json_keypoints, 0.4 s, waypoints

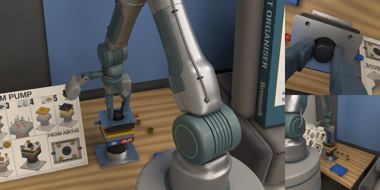R 460 140 198, 1 0 -100, -7 100 0, 32. Base. Camera -619 366 1086, 77 -24 -59, -26 -96 5
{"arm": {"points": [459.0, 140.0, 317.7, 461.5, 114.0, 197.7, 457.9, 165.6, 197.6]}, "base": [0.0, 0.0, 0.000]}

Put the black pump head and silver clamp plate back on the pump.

{"arm": {"points": [460.7, 141.1, 318.3, 462.7, 119.9, 198.4, 459.7, 161.4, 198.2]}, "base": [-0.2, 0.1, 0.000]}
